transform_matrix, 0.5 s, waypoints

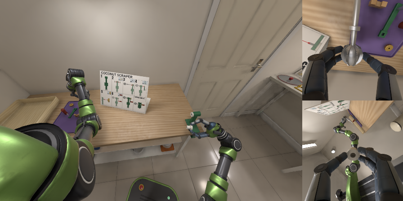R 459 -125 1018, -16 99 1, -62 -9 -78, 23, tips 0 -20 146, 12 20 146, -12 19 146. L 528 721 974, 13 4 -99, -40 92 -2, 43, tips 0 30 145, 12 -31 147, -12 -30 147. Base. Head 16 46. Camera 111 25 1550, 67 19 -72, 28 -96 0
right matrix: 0.767 -0.622 -0.159 0.459 0.129 -0.094 0.987 -0.125 -0.629 -0.777 0.008 1.018; gripper: 0.023; thumb: 0.000 -0.020 0.146; index: 0.012 0.020 0.146; middle: -0.012 0.019 0.146
left matrix: -0.908 -0.398 0.131 0.528 -0.397 0.917 0.039 0.721 -0.135 -0.017 -0.991 0.974; gripper: 0.043; thumb: 0.000 0.030 0.145; index: 0.012 -0.031 0.147; middle: -0.012 -0.030 0.147
base: 0.000 0.000 0.000
head: 0.280 0.802

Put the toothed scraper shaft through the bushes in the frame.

right matrix: 0.545 -0.761 -0.352 0.564 0.210 -0.283 0.936 -0.219 -0.812 -0.584 0.006 0.995; gripper: 0.008; thumb: 0.000 -0.008 0.141; index: 0.012 0.010 0.143; middle: -0.012 0.010 0.143
left matrix: -0.625 -0.491 0.607 0.554 -0.575 0.815 0.066 0.568 -0.527 -0.308 -0.792 0.998; gripper: 0.028; thumb: 0.000 0.004 0.136; index: 0.012 -0.009 0.141; middle: -0.012 -0.009 0.141
head: 0.279 0.801
